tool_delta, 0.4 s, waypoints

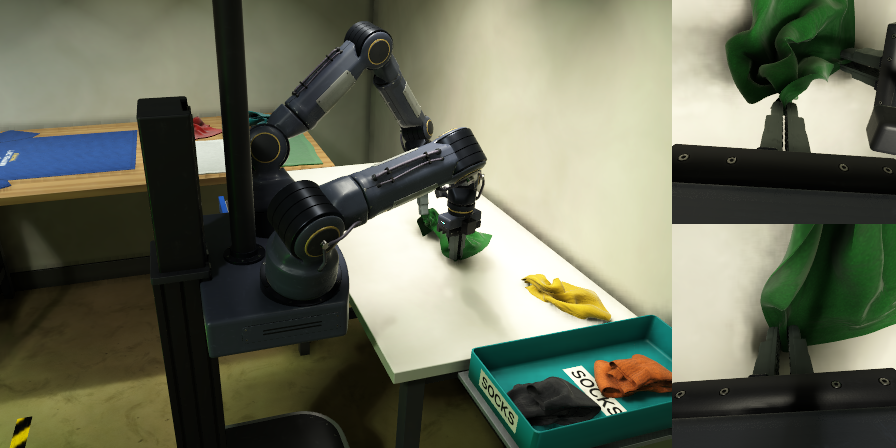R 322 754 1357, 0 100 0, 84 0 53, 9. L 246 681 1472, 10 94 -33, 26 -35 -90, 2. Base. Camera 1568, 0 44 90, 100 -1 0

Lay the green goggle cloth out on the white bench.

R501499496500500502495 L501500500500500500498 B500500500
